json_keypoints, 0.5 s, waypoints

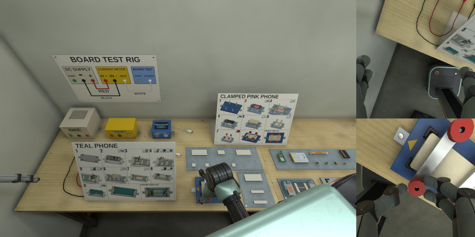R 285 -228 58, 0 0 -100, 29 -96 0, 23, tips 0 -21 146, 12 20 146, -12 19 146. L 466 408 309, 17 0 -98, 0 -100 0, 126, tips 0 75 145, 12 -74 147, -12 -74 147. Base. Head -20 49. Camera 125 -26 833, 62 -22 -76, -34 -94 0
{"right": {"points": [284.9, -228.2, 177.8, 278.3, -207.6, 57.9, 290.9, -248.8, 57.8], "thumb": [0.0, -20.8, 145.5], "index": [11.5, 20.0, 146.5], "middle": [-11.5, 18.9, 145.9]}, "left": {"points": [445.1, 408.4, 427.4, 466.0, 335.2, 309.4, 466.1, 481.3, 309.1], "thumb": [0.0, 75.1, 145.4], "index": [11.5, -74.1, 146.5], "middle": [-11.5, -74.1, 146.5]}, "base": [0.0, 0.0, 0.000], "head": [-0.347, 0.856]}

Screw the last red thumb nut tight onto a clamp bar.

{"right": {"points": [283.4, -230.6, 177.9, 261.3, -227.2, 58.0, 305.1, -232.8, 57.9], "thumb": [0.0, -21.4, 145.5], "index": [11.5, 19.9, 146.4], "middle": [-11.5, 19.9, 145.9]}, "left": {"points": [445.3, 408.8, 427.2, 466.3, 335.5, 309.2, 466.4, 481.6, 308.9]}, "base": [0.0, -0.1, 0.000], "head": [-0.345, 0.857]}
